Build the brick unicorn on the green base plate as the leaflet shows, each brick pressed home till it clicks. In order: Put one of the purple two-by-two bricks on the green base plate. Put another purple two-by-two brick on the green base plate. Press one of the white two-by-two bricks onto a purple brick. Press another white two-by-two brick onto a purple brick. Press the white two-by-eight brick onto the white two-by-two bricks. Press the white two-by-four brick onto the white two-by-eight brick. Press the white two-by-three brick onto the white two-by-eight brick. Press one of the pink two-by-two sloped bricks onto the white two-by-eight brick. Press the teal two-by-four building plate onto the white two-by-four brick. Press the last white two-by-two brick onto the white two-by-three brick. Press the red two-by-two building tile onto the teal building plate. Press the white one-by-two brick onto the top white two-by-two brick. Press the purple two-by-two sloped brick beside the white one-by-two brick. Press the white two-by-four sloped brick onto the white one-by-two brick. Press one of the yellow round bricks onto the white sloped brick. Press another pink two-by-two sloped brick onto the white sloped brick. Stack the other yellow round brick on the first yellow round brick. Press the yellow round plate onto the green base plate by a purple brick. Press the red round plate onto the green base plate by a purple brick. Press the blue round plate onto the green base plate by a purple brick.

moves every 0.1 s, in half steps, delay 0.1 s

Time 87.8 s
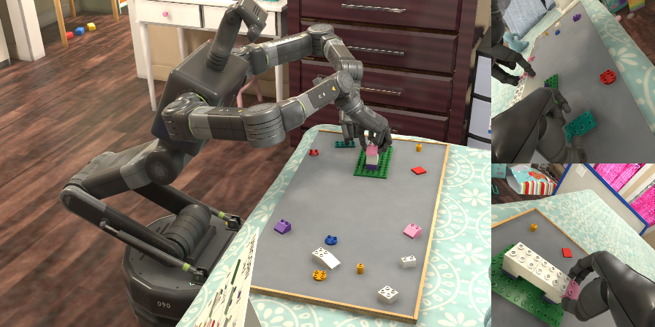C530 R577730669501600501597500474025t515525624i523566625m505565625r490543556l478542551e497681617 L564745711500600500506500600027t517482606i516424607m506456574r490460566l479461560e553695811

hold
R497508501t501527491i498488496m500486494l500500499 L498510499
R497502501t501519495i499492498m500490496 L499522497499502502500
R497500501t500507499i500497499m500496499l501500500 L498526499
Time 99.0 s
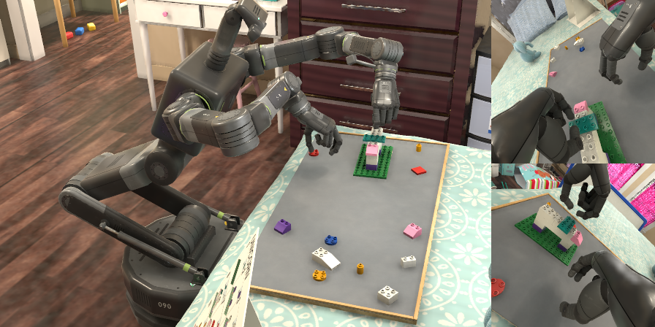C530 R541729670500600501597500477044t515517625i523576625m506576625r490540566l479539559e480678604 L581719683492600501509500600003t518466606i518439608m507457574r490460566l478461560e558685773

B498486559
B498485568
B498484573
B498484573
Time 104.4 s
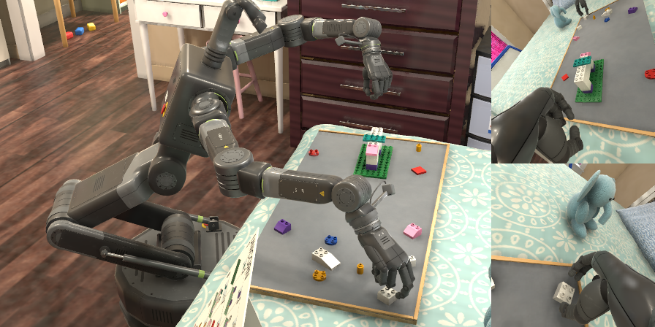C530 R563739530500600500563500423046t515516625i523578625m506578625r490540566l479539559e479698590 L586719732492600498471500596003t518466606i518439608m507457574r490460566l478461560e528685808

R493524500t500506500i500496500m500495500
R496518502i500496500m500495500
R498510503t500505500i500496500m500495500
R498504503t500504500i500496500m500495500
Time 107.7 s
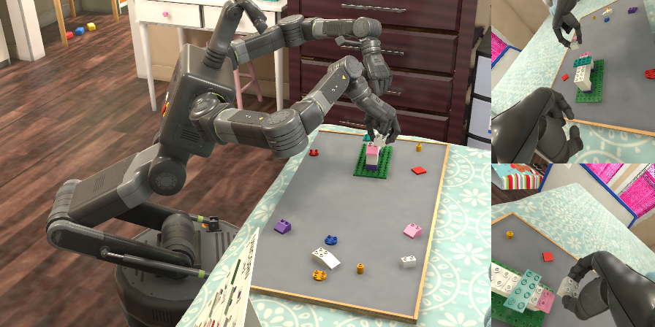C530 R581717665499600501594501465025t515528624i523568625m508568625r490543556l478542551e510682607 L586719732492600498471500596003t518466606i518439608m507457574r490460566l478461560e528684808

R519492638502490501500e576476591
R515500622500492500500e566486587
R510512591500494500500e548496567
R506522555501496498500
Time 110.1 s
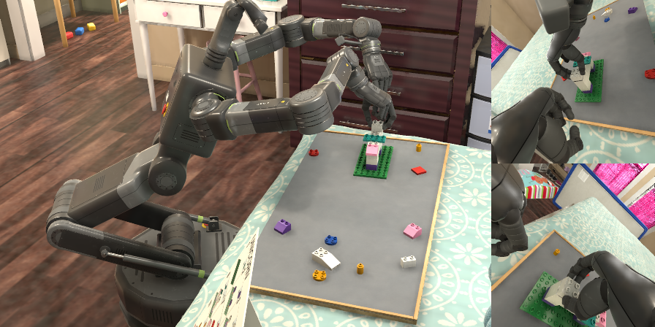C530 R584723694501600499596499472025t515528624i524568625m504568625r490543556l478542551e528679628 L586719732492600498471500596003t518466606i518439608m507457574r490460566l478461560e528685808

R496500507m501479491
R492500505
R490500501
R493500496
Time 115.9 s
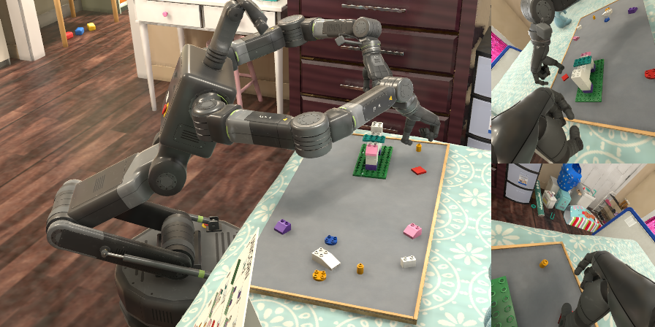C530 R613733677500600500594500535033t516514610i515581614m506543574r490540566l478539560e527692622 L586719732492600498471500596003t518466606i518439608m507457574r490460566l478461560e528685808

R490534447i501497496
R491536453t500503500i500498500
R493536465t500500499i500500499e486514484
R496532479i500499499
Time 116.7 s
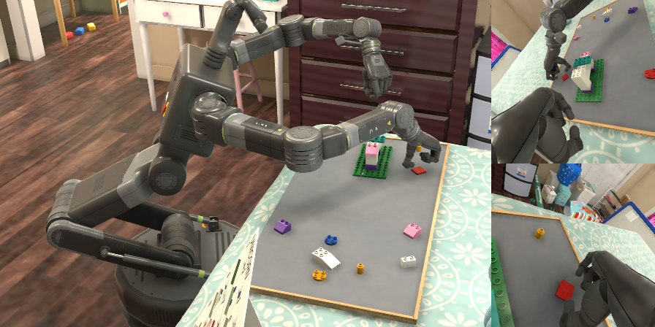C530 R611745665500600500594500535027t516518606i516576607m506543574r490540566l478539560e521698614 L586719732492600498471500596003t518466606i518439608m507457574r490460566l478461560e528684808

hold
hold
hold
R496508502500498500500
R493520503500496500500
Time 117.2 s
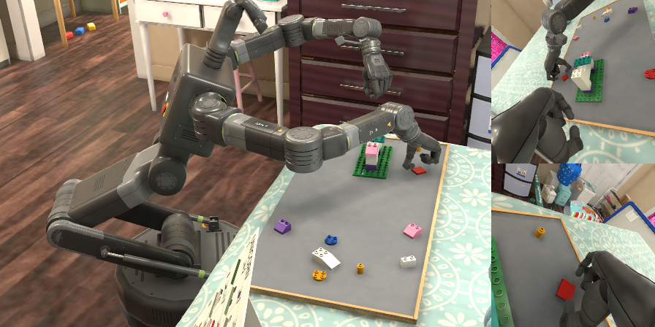C530 R611746665500600500594500535027t516518606i516576607m506543574r490540566l478539560e521698614 L586719732492600498471500596003t518466606i518439608m507457574r490460566l478461560e528684808

R495526501
R497520501t500502500i500497500
R499512502t501504500i501495500
R496506502t501504500
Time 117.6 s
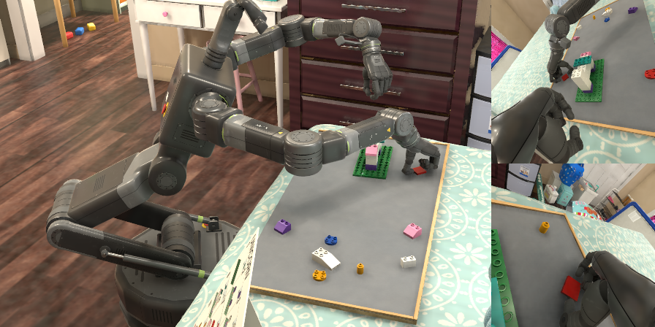C530 R611750665500600500593500537025t516519606i516575607m506543574r490540566l478539560e521700614 L586719732492600498471500596003t518466606i518439608m507457574r490460566l478461560e528684808

R496502502t501503500i501496500
Rt500502500i500496501
Ri500496501
Rt500503500i500496501
Rt501504500i501496500
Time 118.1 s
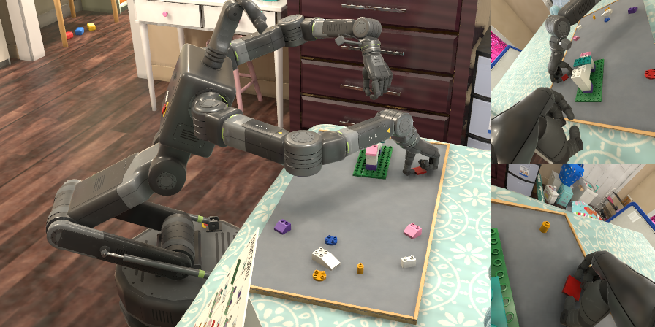C530 R611750665500600500593500537017t517523606i517568607m506543574r490540566l478539560e521701614 L586719732492600498471500596003t518466606i518439608m507457574r490460566l478461560e528684808

Rt500499500i500500501
Rt500501499i500498499
Rt500503499i500496499m500500497r500500497l501500497
Rt501506498i501495498
R497490501m500500497r500500497
R497472501t501506498i501493498m500500497r500500497l501500498
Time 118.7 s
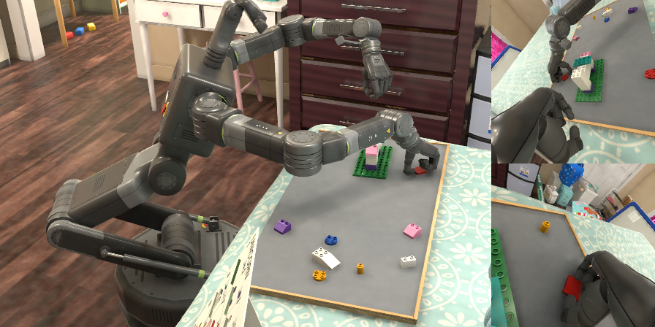C530 R611751665500600500593500537016t517525606i517567607m506543572r490540563l479539557e521701614 L585719732492600498471500596003t518466606i518439608m507457574r490460566l478461560e528684808

R492440505500506500500m500500497l501500498
R483406508501516498500m500500497r500500497l500500498e497460498
R468386513503530499500t499505498m500500497r500500497l500500498e494446499
R455378520506544501500e493440500
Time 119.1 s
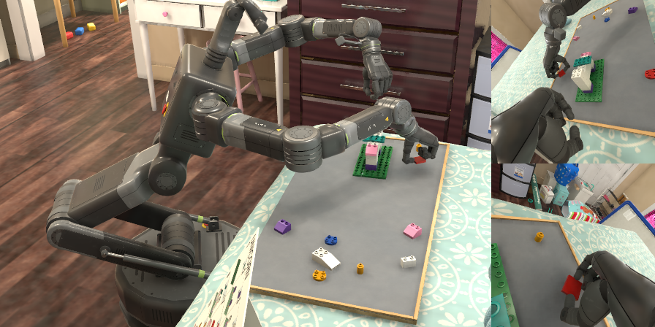C530 R609739666500600501595500531015t518525606i517567607m507543568r490540560l479539555e521697614 L586719732492600498471500596003t518466606i518439608m507457574r490460566l478461560e528684808

R439386526506554501500m500500497r500501497l500501498
R423404535506558501500
R407432541506556501500
R396462547507552500500m500501498r499501499l500501499
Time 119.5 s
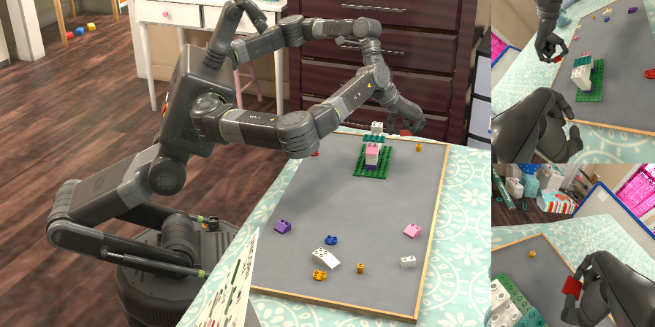C530 R597719671501600505600499497015t517525607i517567608m507543565r490541557l479540552e518687612 L586719732492600498471500596003t518466606i518439608m507457574r490460566l478461560e528685808

R404498542504542500500
R424526533504532500500e501494503
R451540522502520501500m500501499r500502499l500501499
R476544513
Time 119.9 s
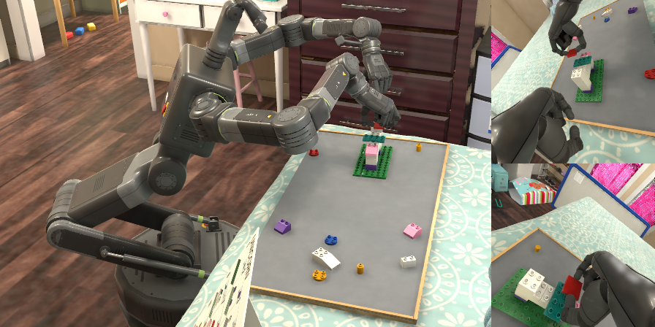C530 R581719678504600508596499471016t517525607i517567608m507544563r490542557l478541552e517683612 L585719732492600498471500596003t518466606i518439608m507457574r490460566l478461560e528684808

R490532505
R496518502501500503500
hold
hold
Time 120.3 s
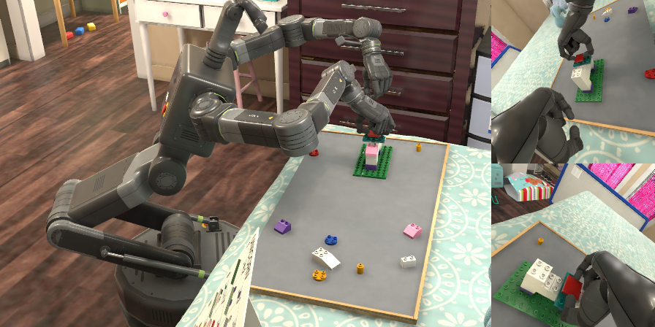C530 R580725678503600508595500469016t517525607i517567608m507545562r490543556l478542551e517685612 L586719732492600498471500596003t518466606i518439608m507457574r490460566l478461560e528685808

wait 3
R496502502496498500500
R496506502493496500500
R496508502
R499506502
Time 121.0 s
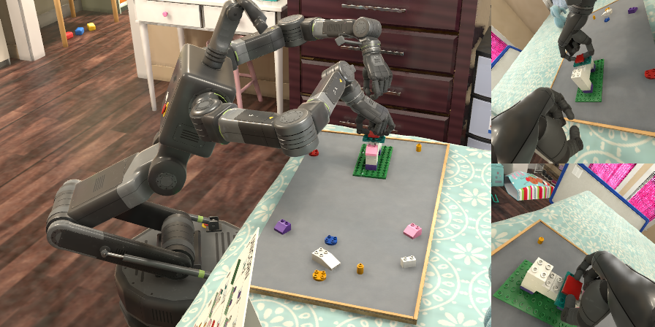C530 R579726678502600506595500470016t517525607i517567608m507545562r490543556l478542551e517685612 L586719732492600498471500596003t518466606i518439608m507457574r490460566l478461560e528684808

R500504500
R501502498
R503500499
R501500503
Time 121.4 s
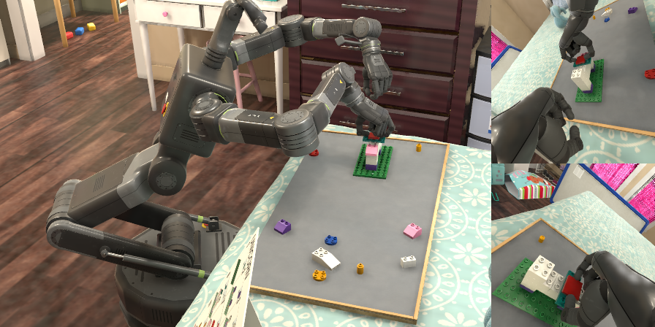C530 R579727678502600505596499471016t517525607i517567608m507545562r490543556l478542551e517685612 L585719732492600498471500596003t518466606i518439608m507457574r490460566l478461560e528684808

R499500506
R496500507
R492500505
R492500502
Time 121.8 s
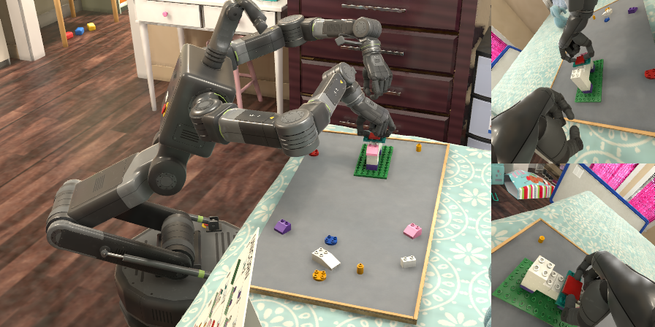C530 R580727679502600505596499470016t517525606i517568608m507545562r490543556l478542551e518685613 L586719732492600498471500596003t518466606i518439608m507457574r490460566l478461560e528685808

R491500499
R495500497
R498500496
R502500497
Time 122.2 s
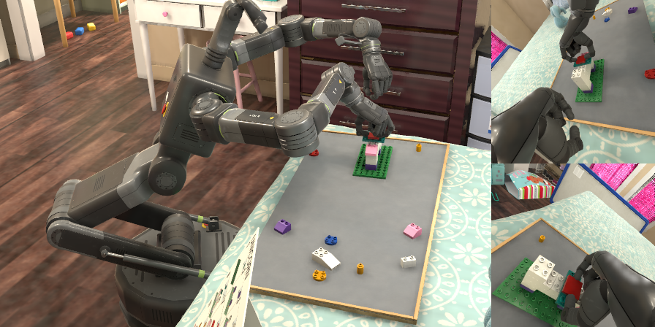C530 R579727679502600505596499471016t517525606i517568608m507545562r490543556l478542551e517685612 L586719732492600498471500596003t518466606i518439608m507457574r490460566l478461560e528684808

R501500498
R499500502t500503499i501495498
R498500503t500501500i500498500
R498498503t500499500i500501500
Rt500498500
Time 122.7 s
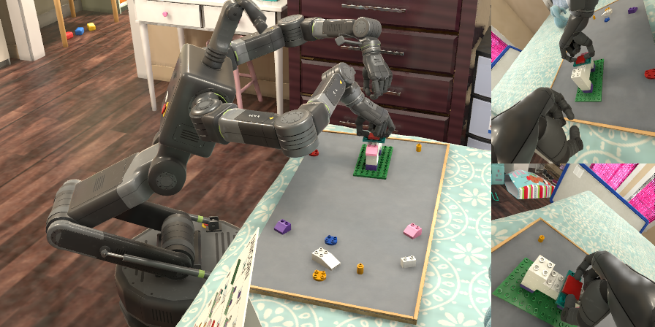C530 R579727678502600505596499471016t517525606i517568608m507545562r490543556l478542551e517685612 L586719732492600498471500596003t518466606i518439608m507457574r490460566l478461560e528684808

Rt500497500i500502500
Rt500497500i500503500
R499496502t500496500i500504500
R499488502502500501500i499504500
R501480503501500503500t500503500i500498500m500498512r500497510l501497509
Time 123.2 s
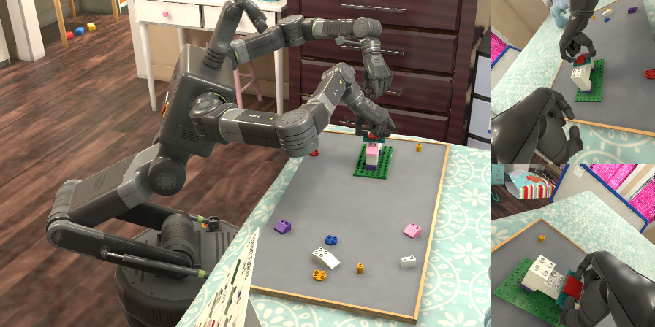C530 R579727678502600505596500471021t517522606i517571607m507545562r490543556l478542551e518685612 L585719732492600498471500596003t518466606i518439608m507457574r490460566l478461560e528684808

R499480502t501510500i501490500
R499486502t501512500i502488500
R497492501t500509500i501490500
Rt500506500
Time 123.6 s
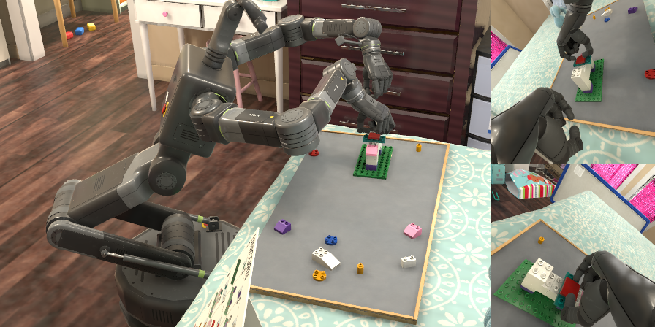C530 R580724679501600506596501471010t518529606i518564608m507543574r490540565l479539559e518684613 L586719732492600498471500596003t518466606i518439608m507457574r490460566l478461560e528684808

hold
Rt500494499i501498499
R499500502t500497498i501495498m500500498r500500498l500500498
R499502502t500502500i500500501m499500500r500500501l501500500
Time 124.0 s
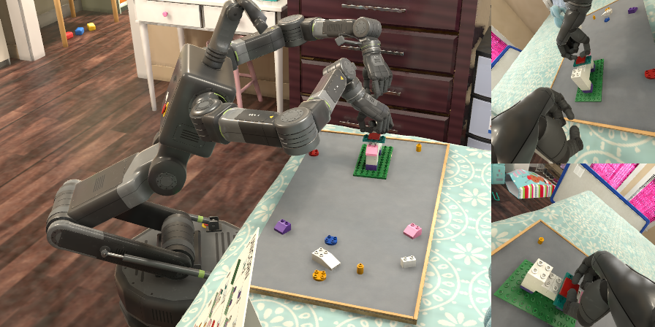C530 R579724678501600506596501471003t518533606i518559608m507543574r490540566l479539560e518684613 L586719732492600498471500596003t518466606i518439608m507457574r490460566l478461560e528684808

R499508502t500503501i499501501m500500501r500500501l501500500
R499514502t500503501l500500501
R497518501t500500499i500499499m500501500
R497518501t500502499i500501500
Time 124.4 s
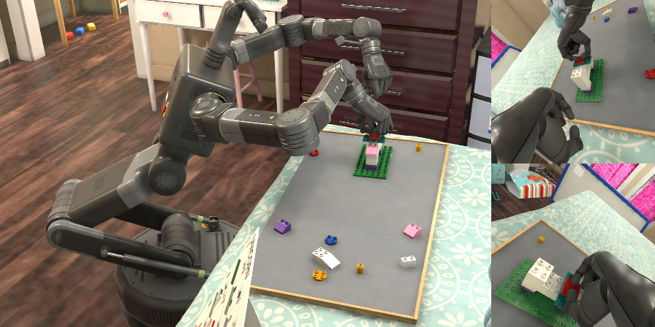C530 R580726679501600506596501471002t518534606i518558608m506543574r490540566l479539559e518685613 L586719732492600498471500596003t518466606i518439608m507457574r490460566l478461560e528684808

R497522501t500501501
R497522501t500501501i500499501r500500499
R497520501t500502500i500497500m500500498r500500497l500501498
Rt501504499i501495499m500500497l501500497
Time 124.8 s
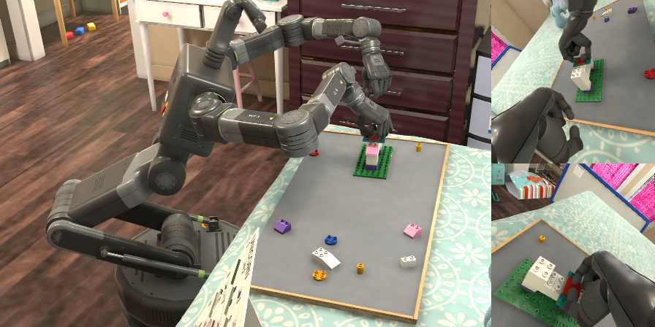C530 R580727679502600506596500470000t518535605i519557606m506544574r490540566l478539560e518686613 L585719732492600498471500596003t518466606i518439608m507457574r490460566l478461560e528685808

Rm500500497r500500497l501501497
Ri500498501m500500497r500500497l501501497
Ri499501502m500500497r500500497
R496512500t500499502i499503503m500500497r500500497l500500498
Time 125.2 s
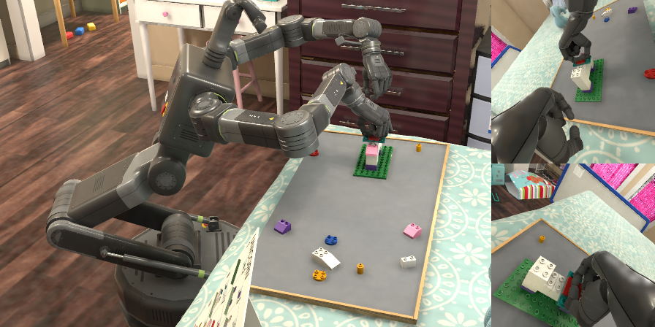C530 R580727679502600506596500470000t518539603i520553604m506544570r490540562l479540556e518686612 L585719732492600498471500596003t518466606i518439608m507457574r490460566l478461560e528685808

R496504500t500498503i499504504m500500497r500501498l500500498e501492503
R495492497t500497503m500500499l500500499
R492474490i499505504m500500501r500501501l500500501
R480464467500504500500t500496502i499505503
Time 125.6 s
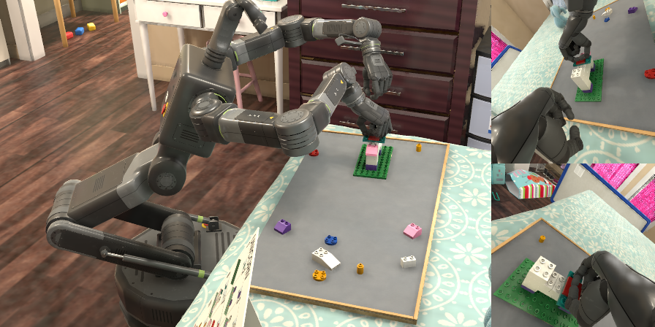C530 R580727679501600506596501471000t518539604i519553605m506544567r490541559l479540554e518685613 L586719732492600498471500596003t518466606i518439608m507457574r490460566l478461560e528685808

R465464434500512500500t499492502i498509501m500500502r500500502
R449482403500526500500t499487502i498514500m500501503r500498503l500500502
R441502382497538501500t499488501i498514500m500501504r500498504
R439514378497546501500t499491501m500499505e426522448
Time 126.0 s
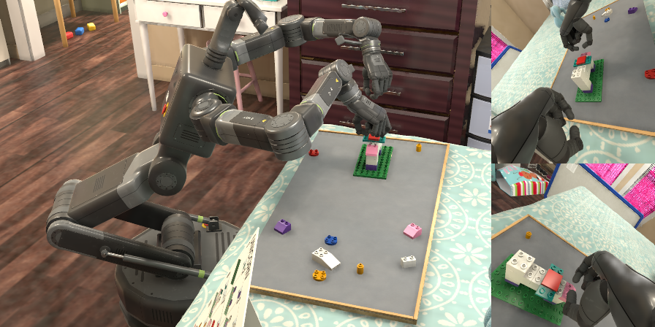C530 R574722668502600506593501463009t517530607i518564608m506544569r490541562l478540556e510685606 L585718732492600498471500596003t518466606i518439608m507457574r490460566l478461560e528684808

R439520378496550502500t500495499r500500502l500500502e424522451
R442522385496548502500t500498499m500499502
R448522398496540502500r500501501
R460516419497528501500
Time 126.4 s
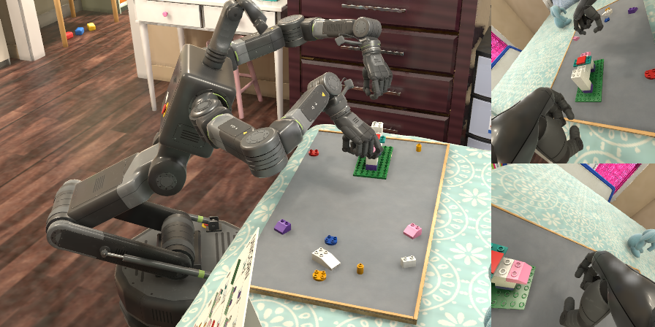C530 R563726644502600504578501437022t517521607i516573608m506543574r490539565l478540558e495690596 L585719732492600498471500596003t518466606i518439608m507457574r490460566l478461560e528685808

R470512442499518502500l501499501
R481506465
hold
hold
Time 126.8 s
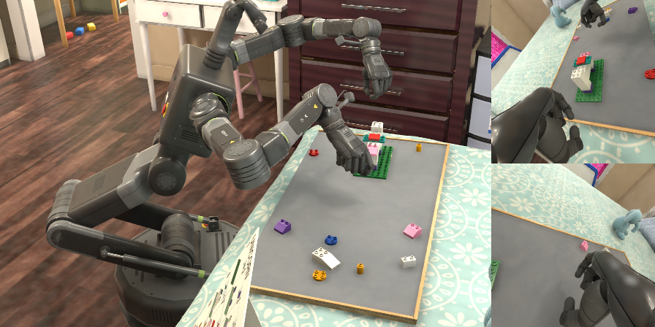C530 R558729632502600503568501427022t517521606i516573608m506543574r490540566l479539559e486694591 L585719732492600498471500596003t518466606i518439608m507457574r490460566l478461560e528685808

hold
hold
hold
Rt500499501i500501502m500500501
Rt501495508i500507510m499501511
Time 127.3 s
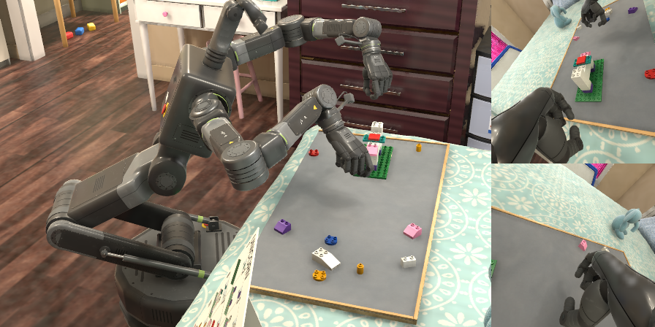C530 R557729631502600503568501427022t517521606i516573608m506543574r490540566l479539559e485695591 L586719732492600498471500596003t518466606i518439608m507457574r490460566l478461560e528685808

Rt502484516i501520517m498515535
Rt501474515i505527513m499537546
Rt497473508i507522505m501557537
Rt498484502i506510500m502542517
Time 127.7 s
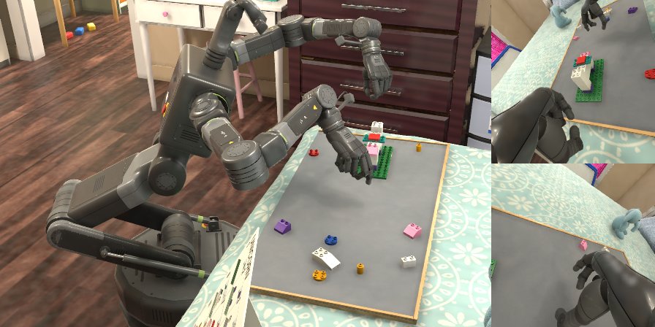C530 R557729631502600503568501427068t518500623i519599625m505567618r490540566l479539559e485695591 L586719732492600498471500596003t518466606i518439608m507457574r490460566l478461560e528685808

Rt498493499i503504499m501527501
Rt499498500i501501500m500512499
Rm500507499
R501498491500502500500t499506501i500494501m500493500
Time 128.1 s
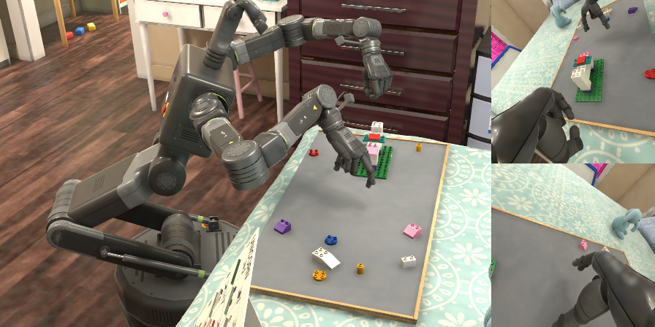C530 R557729631502600503568501427096t515489623i523605625m506605625r490540566l479539559e485695591 L586719732492600498471500596003t518466606i518439608m507457574r490460566l478461560e528685808

R506498475498504499500t500512501i500488501m500488500
R514498450498508499500t500515501i500487501m500488500
R521500424500512500500t500512500i500489500m500489500
R529500398499520502500t500511500i500490500m500488500
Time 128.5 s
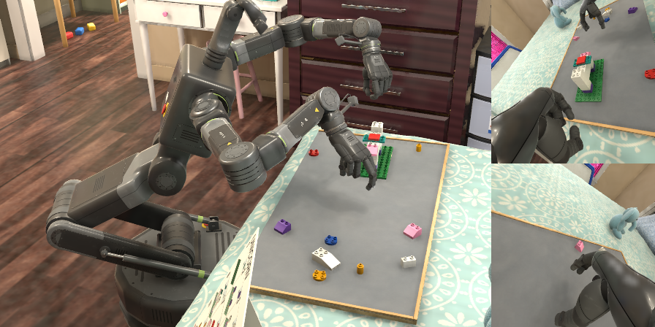C530 R559729627502600502566500425079t515500625i523594626m506595625r490540566l479539559e484695591 L586719732492600498471500596003t518466606i518439608m507457574r490460566l478461560e528685808

R534502380499526502500t500512500i500490500m500488500
R537502370497530501500t500512500i500490500m500488500
R537504366498532499500t500510500i500489500m500488500e509498501
R538504369497534501500t500509500i500489500m500495500e520490505
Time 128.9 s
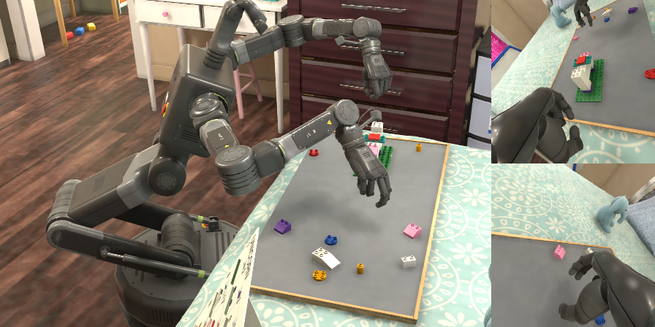C530 R566730602501600502552501415048t515516625i523579626m506578626r490540566l479539559e481697590 L586719732492600498471500596003t518466606i518439608m507457574r490460566l478461560e528685808

R540504370497534501500t500502500i500494500m500495500
R539508371496532500500t500503500i500497500m500497500
R538512373496530500500t500502499i500497499m500497499
R534516383496524500500t500507499i500495499m500496499r500500498l500500499
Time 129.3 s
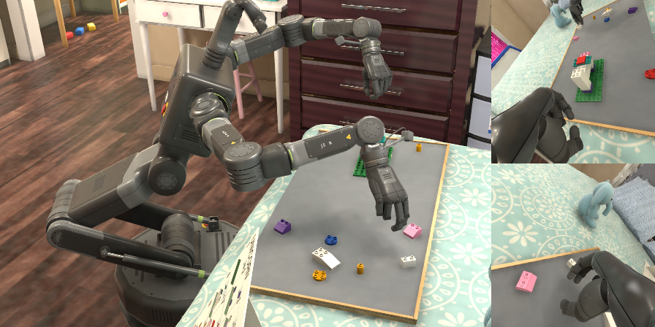C530 R574732577500600501533501406035t515521625i523571626m506571625r490540566l479539559e486695591 L586719732492600498471500596003t518466606i518439608m507457574r490460566l478461560e528685808

R528518400498518499500t500501500i500499500m500499500r500500501l500500501
R520524428498512499500i500502500r500500501l500500501e539496517
R512524458
R506518483
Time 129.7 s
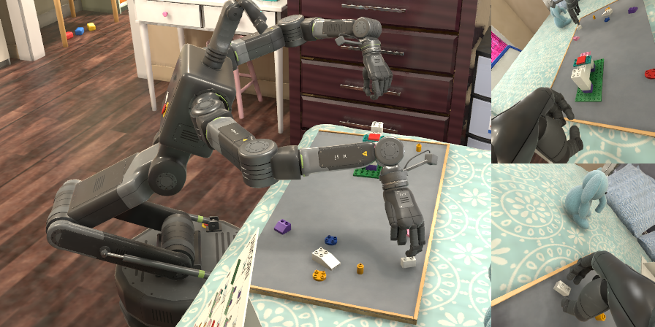C530 R579737559499600501522501402031t515524624i523570625m506570625r490540566l479539560e494695595 L586719732492600498471500596003t518466606i518439608m507457574r490460566l478461560e528685808

hold
hold
hold
R499496502
R499500502
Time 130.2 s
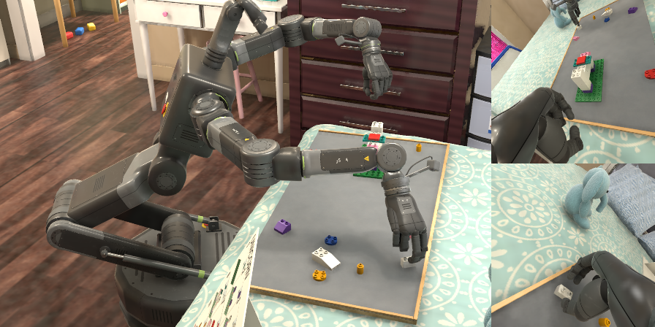C530 R580739558500600500522500402032t515523624i523570625m506570625r490540566l479539560e495695595 L586719732492600498471500596003t518466606i518439608m507457574r490460566l478461560e528685808

R497510501500504500500
R495522501500510500500t500503500i500498500m500497500
R495524501t500505500i500496500m500495500
R495518501t500505500
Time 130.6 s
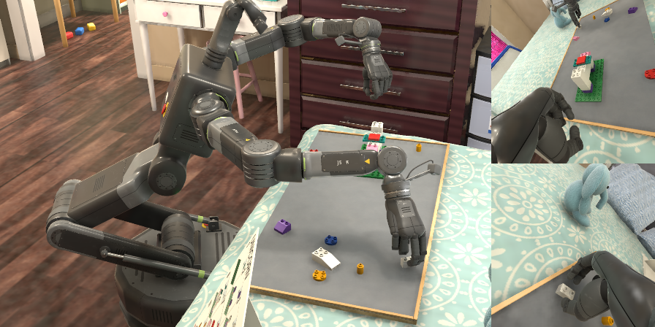C530 R580742558500600500518500402029t515525624i523569625m506568625r490540566l479539560e495696595 L586719732492600498471500596003t518466606i518439608m507457574r490460566l478461560e528685808

R497510501t500505500i500496500m500495500
R497504501t500504500i500496500m500495500
Rt500504500i500496500m500495500
Rt500504500i500496500m500495500
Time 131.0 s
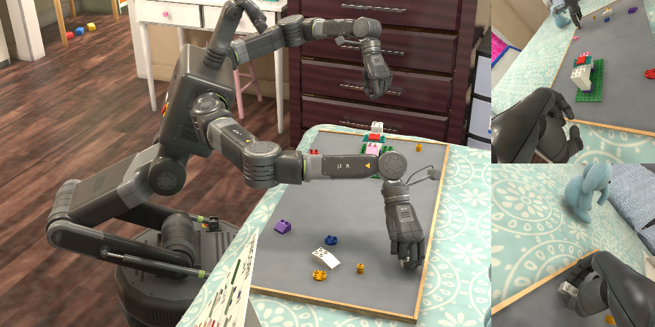C530 R579744557500600500517500402017t515531624i523564625m506562625r490540566l479539560e495697595 L585719732492600498471500596003t518466606i518439608m507457574r490460566l478461560e528685808

Rt500504500i500496500m500495500
Rt500499500i500496500m501500500
Ri500495500m500501499
Rt500508498i500498499m500495498r500500499l500500499
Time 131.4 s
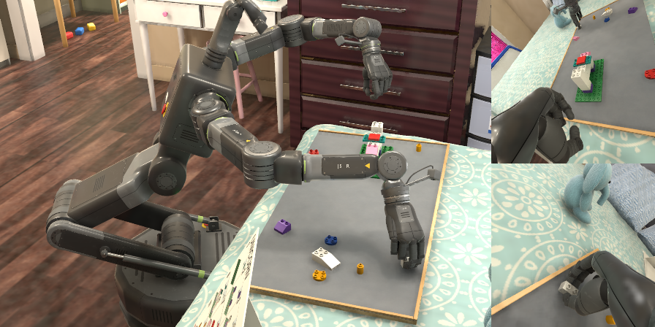C530 R579744557500600500517500402014t515531625i523560625m506560626r490540566l479539560e495697595 L586719732492600498471500596003t518466606i518439608m507457574r490460566l478461560e528685808

Rt502522493i499494497m499489496r500500497l500500498
R498496503t504532486i498489495m499485493l501500497
Rt504533485i498486494m499484492r500500497
Rt503531486r500500497l501500497
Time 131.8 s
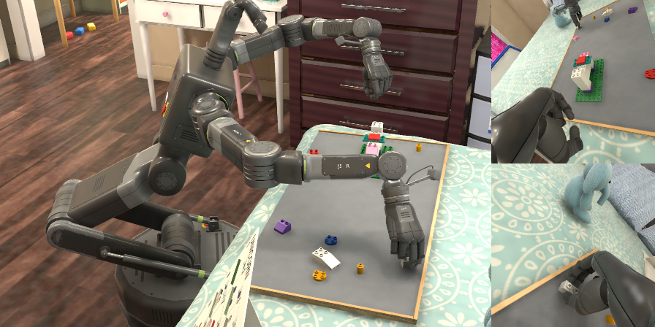C530 R579744558500600500517500402010t516535624i524560625m506559625r490540564l479539557e495697595 L586719732492600498471500596003t518466606i518439608m507457574r490460566l478461560e528685808

R499496502r500500497
Rr500500497l500500498
Rr500500497l500500498
R499486506
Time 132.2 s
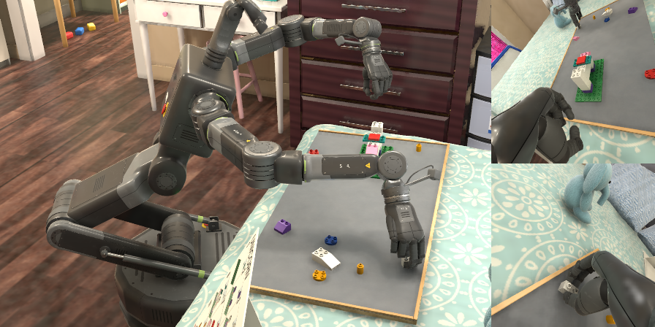C530 R580744558500600500517500402010t516534624i524559625m507559625r491540560l479539555e496697595 L586719732492600498471500596003t518466606i518439608m507457574r490460566l478461560e528685808

R498470511r500501497l500501498
R499452532498492499500
R500444566498480499500
R502446597500464500500m498483491r499501499l500501499
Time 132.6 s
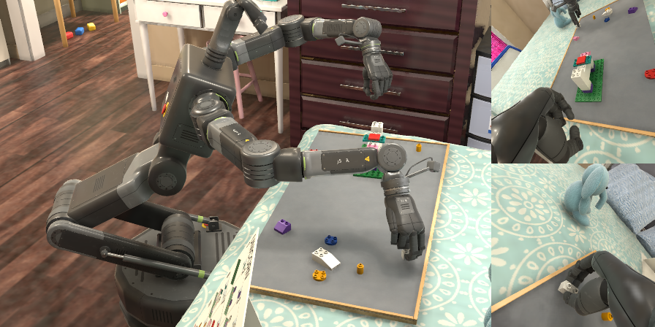C530 R580739561500600499520499402010t516534624i524559625m507559625r491541557l479540552e495696595 L586719732492600498471500596003t518466606i518439608m507457574r490460566l478461560e528685808

R503452617500452500500e476490490
R505460622500442500500
R504464624502436501500r500502499l500501499
R502468619501432503500
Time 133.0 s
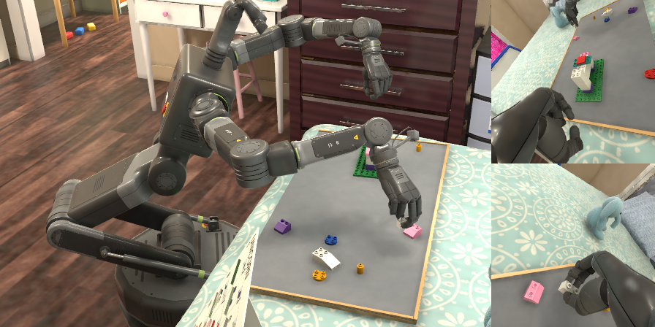C530 R581731582501600499550499413009t515534624i524559625m505558625r490541557l478541552e490694593 L586719732492600498471500596003t518466606i518439608m507457574r490460566l478461560e528685808

R503472614502432501500
R504474613500430500500
R503474610500428500500
R504474608500426500500
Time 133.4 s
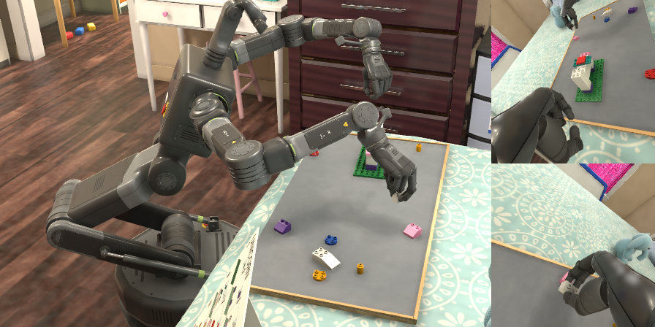C530 R581726604500600499582499443009t515534624i524559625m505558625r490543556l478542551e487695592 L586719732492600498471500596003t518466606i518439608m507457574r490460566l478461560e528685808

R504476605502426501500e511488502
R504476605502426501500
R502476604500426500500
R504476605500426500500
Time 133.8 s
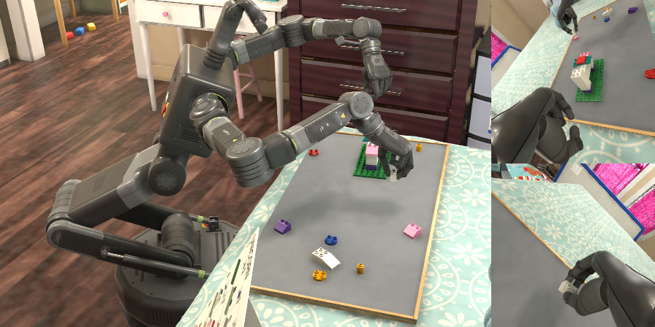C530 R582722623500600499599500488009t515534624i524559625m505558625r490543556l478542551e488693592 L586719732492600498471500596003t518466606i518439608m507457574r490460566l478461560e528685808

R503478603500428500500
R505478604500428500500
R504480605501426498500
R504478608501426498500e555484529
